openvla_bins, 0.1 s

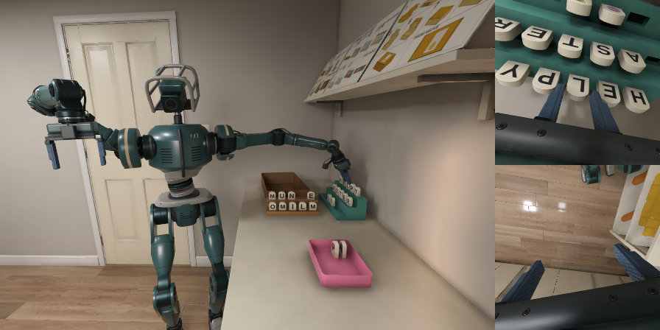R -506 -6 678, 2 98 22, 95 -9 30, 110. L 545 85 1224, 44 88 18, 3 -21 98, 41. Base. Camera 1315, -2 -98 -21

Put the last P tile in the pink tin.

128 128 128 128 128 128 255 125 125 119 128 128 126 95 128 128 128
